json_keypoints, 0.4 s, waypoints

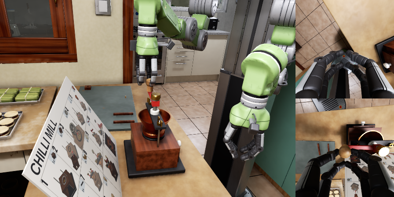R 545 8 243, 1 1 -100, 40 92 1, 23, tips 18 -19 146, 18 21 145, -18 6 145, -18 -3 146. L 433 327 117, 0 0 -100, 59 -81 0, 4, tips 18 10 147, 18 -10 147, -18 -10 147, -18 10 147. Base. Camera 935 569 490, -53 -74 -42, -82 57 5
{"right": {"points": [544.1, 6.8, 363.2, 536.3, -12.3, 243.0, 553.4, 27.4, 243.4], "thumb": [18.3, -18.6, 145.8], "index": [18.4, 20.5, 145.4], "middle": [-18.4, 5.9, 145.4], "ring": [-18.4, -3.3, 145.9]}, "left": {"points": [433.9, 327.4, 237.3, 440.4, 317.9, 117.3, 426.5, 337.0, 117.3], "thumb": [18.3, 9.8, 146.8], "index": [18.4, -9.8, 146.6], "middle": [-18.4, -9.8, 146.6], "ring": [-18.4, 10.2, 146.8]}, "base": [0.0, 0.0, 0.000]}

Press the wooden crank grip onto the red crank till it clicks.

{"right": {"points": [544.2, 8.2, 351.8, 539.1, -4.2, 231.7, 550.3, 21.7, 231.9], "thumb": [18.3, 9.9, 131.4], "index": [18.4, -18.9, 123.3], "middle": [-18.4, -31.1, 118.4], "ring": [-18.4, 35.0, 116.2]}, "left": {"points": [434.9, 327.9, 236.8, 441.3, 318.2, 116.7, 427.2, 337.6, 116.8], "thumb": [18.3, 10.3, 146.8], "index": [18.4, -9.6, 147.0], "middle": [-18.4, -9.6, 147.0], "ring": [-18.4, 10.4, 147.0]}}
